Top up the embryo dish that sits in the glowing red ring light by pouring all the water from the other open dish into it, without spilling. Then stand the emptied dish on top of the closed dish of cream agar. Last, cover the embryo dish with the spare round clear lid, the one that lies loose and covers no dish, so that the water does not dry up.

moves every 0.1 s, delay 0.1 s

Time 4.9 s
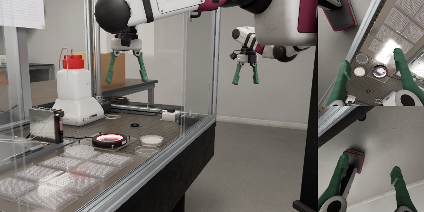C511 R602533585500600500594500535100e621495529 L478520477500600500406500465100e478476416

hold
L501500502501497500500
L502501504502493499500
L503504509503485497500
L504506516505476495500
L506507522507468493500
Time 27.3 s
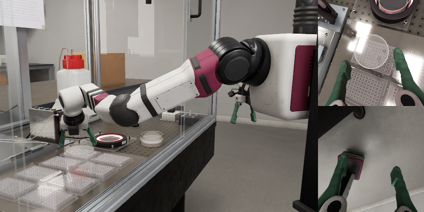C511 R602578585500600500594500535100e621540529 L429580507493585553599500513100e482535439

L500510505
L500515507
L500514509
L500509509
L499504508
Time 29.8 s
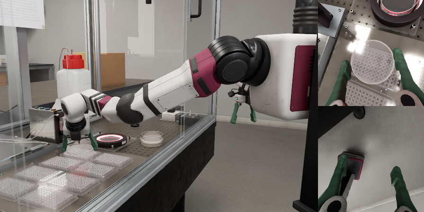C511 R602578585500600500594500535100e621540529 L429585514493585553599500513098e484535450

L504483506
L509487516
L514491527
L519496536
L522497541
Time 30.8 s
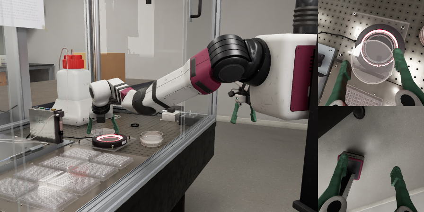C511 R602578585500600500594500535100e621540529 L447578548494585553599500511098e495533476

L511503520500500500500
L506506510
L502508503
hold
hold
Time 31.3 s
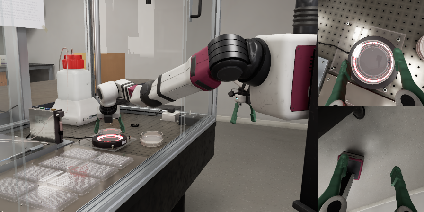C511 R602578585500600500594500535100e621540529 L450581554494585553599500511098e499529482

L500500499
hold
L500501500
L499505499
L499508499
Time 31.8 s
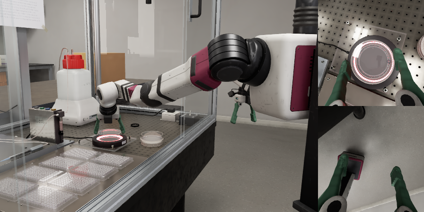C511 R602578585500600500594500535100e621540529 L450582553494585553599500511098e499529483

L500508500
L500507500
L500506500
L500504500
hold
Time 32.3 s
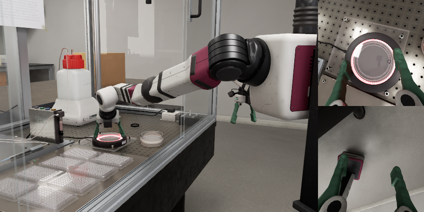C511 R602578585500600500594500535100e621540529 L450586553494585553599500511098e499527485

hold
hold
L500500499500500500510
hold
hold
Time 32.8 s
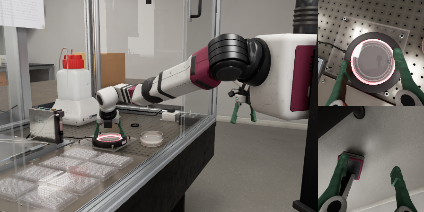C511 R602578585500600500594500535100e621540529 L450586553494585553599500511098e499527485

L500500500
hold
hold
hold
hold
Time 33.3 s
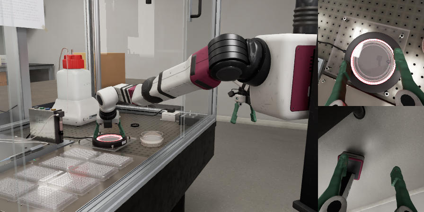C511 R602578585500600500594500535100e621540529 L450586553494585553599500511100e499527485

L500495500
L500488500
L500480498
L501473494
L501469489
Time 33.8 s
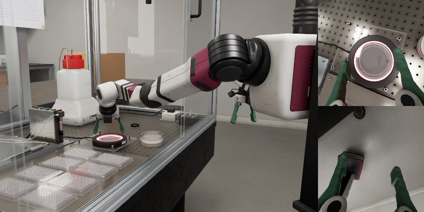C511 R602578585500600500594500535100e621540529 L450578552494585553599500511100e497532479

L502470485
L502478487
L501487492
L500494497
hold
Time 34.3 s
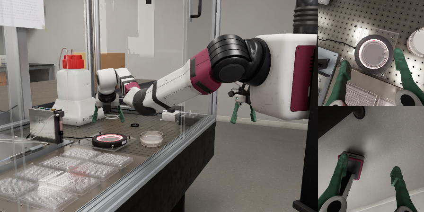C511 R602578585500600500594500535100e621540529 L450567547493585553599500512100e494535472

hold
hold
hold
hold
hold
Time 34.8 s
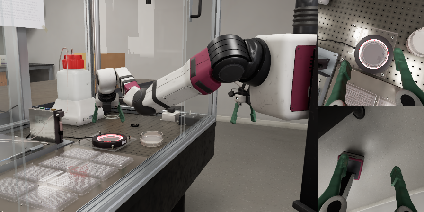C511 R602578585500600500594500535100e621540529 L450567547494585553599500511100e493534472

hold
hold
hold
hold
hold
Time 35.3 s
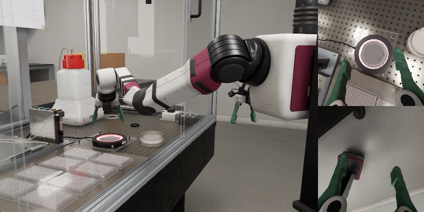C511 R602578585500600500594500535100e621540529 L450567547494585553599500511100e493534472

hold
hold
hold
hold
hold
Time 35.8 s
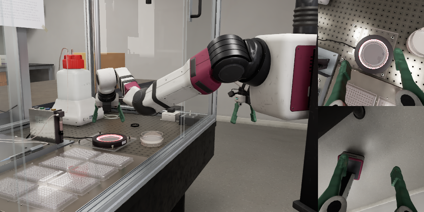C511 R602578585500600500594500535100e621540529 L450567547494585553599500511100e493534472

done
